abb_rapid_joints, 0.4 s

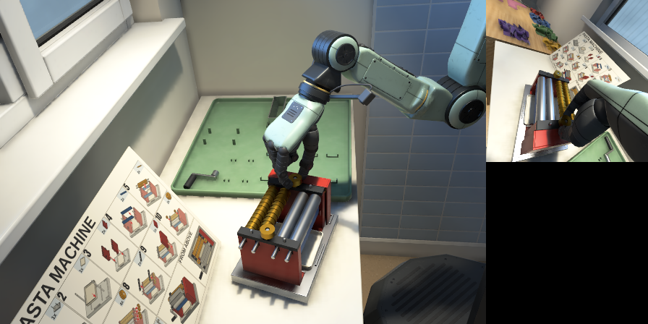R joints -70 6 122 12 -92 -15, 193 475 153, 0 0 -100, 2 100 0, 9, tips 17 37 148, 21 76 149, 8 54 76, -14 52 68. Torso joints 689. Base. Camera -365 913 720, 70 -40 -59, -56 -82 -11
MoveAbsJ [-69.5,6.2,121.7,11.6,-92.3,-14.9], vmax, fine, tool0;
g_MoveTo 8.9;
Set_thumb [17.1,36.9,148.2];
Set_index [20.8,75.9,149.5];
Set_middle [8.2,54.0,75.9];
Set_ring [-13.6,52.2,67.5];
Set_torso [689.1];
Set_base [0.0,0.0,0.0];

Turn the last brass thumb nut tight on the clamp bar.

MoveAbsJ [-75.3,4.8,123.4,-3.1,-91.2,4.1], vmax, fine, tool0;
g_MoveTo 0.0;
Set_thumb [24.1,58.9,141.2];
Set_index [23.8,55.8,142.7];
Set_middle [8.2,53.3,76.5];
Set_ring [-13.5,52.3,67.6];
Set_base [0.1,0.0,0.0];
